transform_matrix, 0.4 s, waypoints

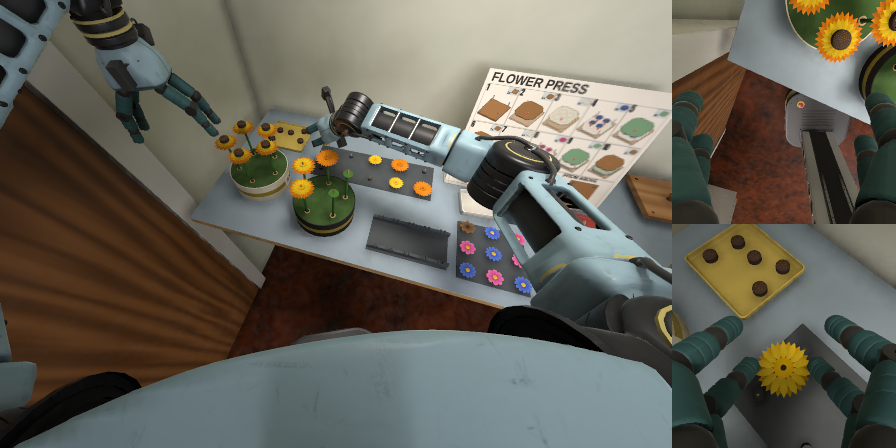R 698 -56 104, 68 26 -69, 36 -93 1, 58, tips 19 -37 131, 19 37 131, -19 27 132, -19 -28 133. L 530 233 280, 0 0 -100, 0 -100 0, 112, tips 19 66 131, 19 -66 131, -19 -66 131, -19 66 131. Base. Camera 122 -9 550, 50 -7 -86, -14 -99 0
right matrix: 0.640 0.364 0.677 0.698 0.256 -0.931 0.259 -0.056 0.724 0.008 -0.689 0.104; gripper: 0.058; thumb: 0.019 -0.037 0.131; index: 0.019 0.037 0.131; middle: -0.019 0.027 0.132; ring: -0.019 -0.028 0.133
left matrix: 1.000 0.000 -0.003 0.530 0.000 -1.000 -0.001 0.233 -0.003 0.001 -1.000 0.280; gripper: 0.112; thumb: 0.019 0.066 0.131; index: 0.019 -0.066 0.131; middle: -0.019 -0.066 0.131; ring: -0.019 0.066 0.131
base: 0.000 0.000 0.000

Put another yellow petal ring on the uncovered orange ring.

right matrix: 0.555 0.601 0.575 0.612 0.422 -0.799 0.428 -0.030 0.717 0.005 -0.697 0.177; middle: -0.019 0.020 0.131; ring: -0.019 -0.022 0.131
left matrix: 1.000 0.000 -0.002 0.530 0.000 -1.000 0.000 0.233 -0.002 0.000 -1.000 0.280
